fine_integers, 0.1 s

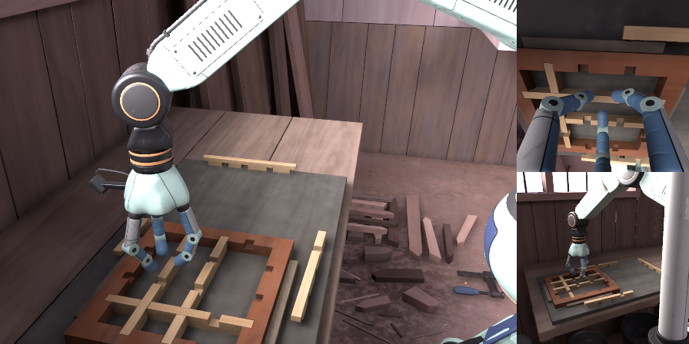R 470 386 59, -5 3 -100, -17 -99 -2, 31, tips 0 -24 147, 21 12 147, -20 12 147. Base. Camera 31 815 505, 48 -75 -45, -84 -53 0
47033,38627,5899,-31045,2613,853,3150,0,-2382,14666,2067,1178,14664,-2046,1183,14677,0,0,0

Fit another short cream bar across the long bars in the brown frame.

46224,38227,7699,-31136,573,768,3404,0,-2493,14659,2165,1243,14655,-2199,1249,14680,-27,14,0
